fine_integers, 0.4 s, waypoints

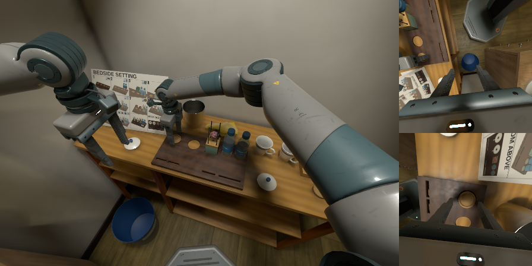R 661 79 55, 0 -1 -100, 93 -37 0, 76. L 421 219 277, 0 0 -100, -93 36 0, 68. Base. Camera 136 -3 653, 67 -5 -74, -7 -100 0
66075,7896,5493,25948,17665,-92,7599,42088,21854,27697,17738,-25881,8,6774,0,0,0

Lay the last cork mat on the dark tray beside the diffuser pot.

52652,-1093,9247,25961,17684,-106,7599,42047,21812,27721,17750,-25897,-21,6774,-14,6,0
